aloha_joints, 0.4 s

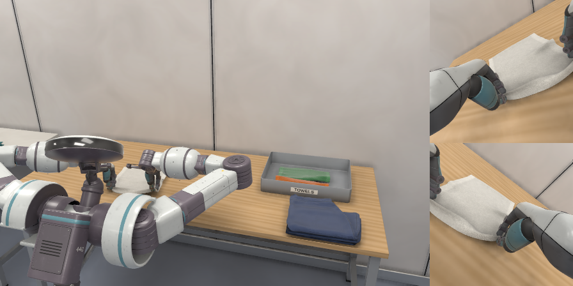R joints 132 33 -96 117 54 -74 83, 723 46 835, 2 5 -100, 99 16 3, 0, tips 23 51 151, 30 72 154, 6 69 153. L joints -28 113 61 129 54 -65 82, 690 272 835, 5 -5 -100, -99 -16 -5, 2, tips 23 -49 152, 30 -71 154, 6 -72 154. Torso joints 252. Base. Camera -790 -738 1799, 88 26 -40, 28 -96 -2
[-0.492, 1.965, 1.062, 2.253, 0.940, -1.135, 1.426, 0.02, 0.023, -0.049, 0.152, 0.030, -0.071, 0.154, 0.006, -0.072, 0.154, 2.307, 0.569, -1.679, 2.043, 0.935, -1.299, 1.449, 0.00, 0.023, 0.051, 0.151, 0.030, 0.072, 0.154, 0.006, 0.069, 0.153, 0.252, 0.000, 0.000, 0.000]

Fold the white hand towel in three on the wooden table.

[-0.468, 1.969, 1.069, 2.243, 0.975, -1.143, 1.405, 0.00, 0.023, -0.063, 0.147, 0.030, -0.060, 0.150, 0.006, -0.067, 0.152, 2.320, 0.567, -1.662, 2.032, 0.961, -1.306, 1.430, 0.00, 0.023, 0.061, 0.147, 0.029, 0.062, 0.151, 0.006, 0.067, 0.152, 0.252, 0.000, 0.000, 0.000]
